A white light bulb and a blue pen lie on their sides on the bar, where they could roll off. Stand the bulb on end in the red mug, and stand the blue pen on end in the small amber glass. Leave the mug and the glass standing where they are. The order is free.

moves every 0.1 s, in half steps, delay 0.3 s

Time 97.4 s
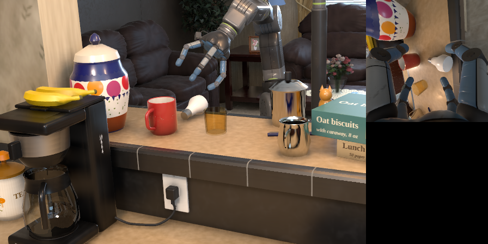C516 R507580665436569466577562483103t500440647i560500647m500560647r440500647e577553771

hold
R496510499
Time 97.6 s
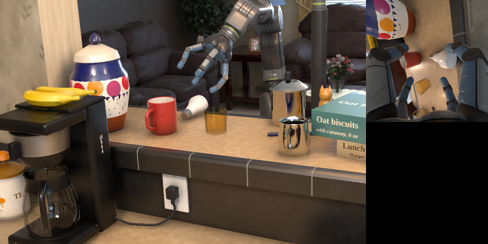C516 R507582663436569465577561481103t500440647i560500647m500560647r440500647e577553771

R493524496
R487546494499502502500
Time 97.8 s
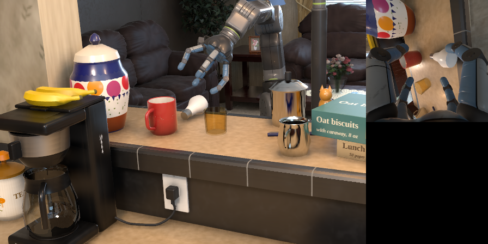C516 R507582663436569465577561480103t500440647i560500647m500560647r440500647e577553770

R486560492
R484564491
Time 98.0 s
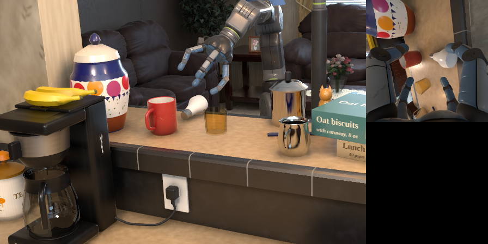C516 R507583663437569464577561481103t500440647i560500647m500560647r440500647e577553770

R486556492
R489542495
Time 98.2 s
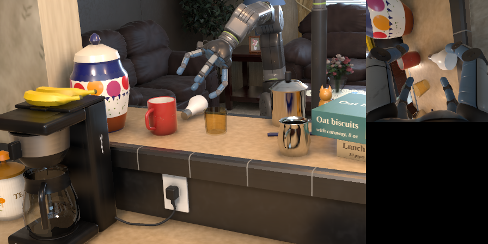C516 R506587662436568465576561480103t500440647i560500647m500560647r440500647e578553770

R493526496
R496514499
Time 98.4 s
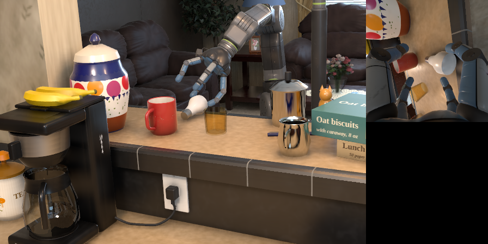C516 R504593661436568465576562480103t500440647i560500647m500560647r440500647e578553769

hold
hold
